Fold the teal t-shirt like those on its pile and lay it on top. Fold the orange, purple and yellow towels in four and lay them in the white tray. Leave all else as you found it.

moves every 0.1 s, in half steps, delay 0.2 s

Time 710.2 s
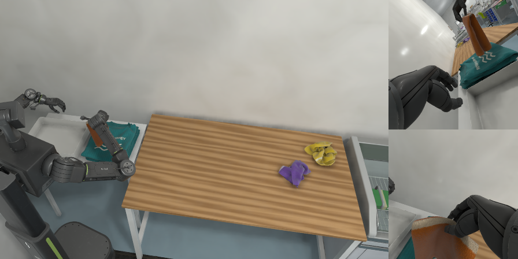C545 R371828590466589531530479593009t512525605i518547606m503547606r490541602l477542592e423835504 L296857637534594503406534492024t512479604i518442605m503442605r489442602l477440592e227830572

B502511508
B501510508
B500510508
B500509507
B501509507
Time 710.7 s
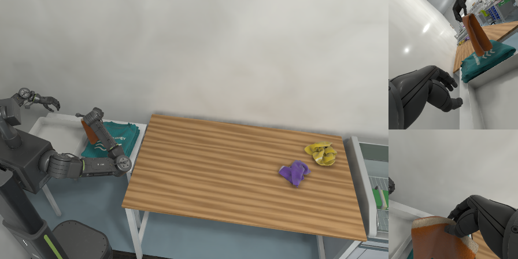C545 R363828596465589530527479594009t512525605i518547606m503547606r490541602l477542592e418835510 L286857640534594504407534489024t512479604i518442605m503442605r489442602l477440592e220830573

B501509507
B500508507
B500507506
B500506505
B501506504
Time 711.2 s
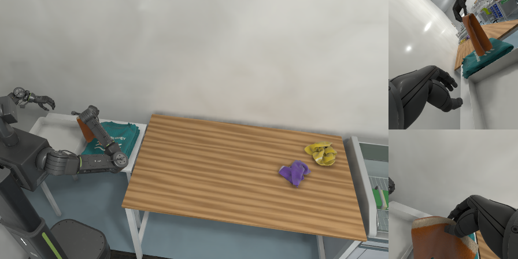C545 R355828600464589529524479595009t513525605i518547606m503546606r490541602l477542592e413835516 L277857642534594505407534487024t512479604i518442605m503442605r489442602l477440592e213830573

B501505504
B501504503
B501503502
B501502502
B500502501
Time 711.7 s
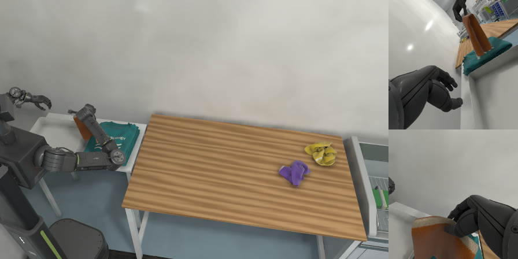C545 R350828602464589528523479595009t513525605i518547606m503546606r490541602l477542592e410835518 L272857644534594506407534485024t512479604i518442605m503442605r489442602l477440592e207829573

hold
hold
hold
hold
hold
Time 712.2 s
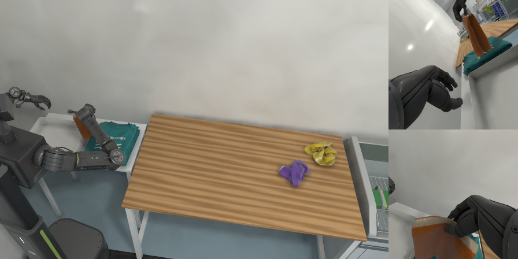C545 R350828602464589528523479595009t513525605i518547606m503546606r490541602l477542592e409835518 L271857644534594506407534485024t512479604i518442605m503442605r489442602l477440592e206829573

R502500494
L502498494
hold
hold
L502500496
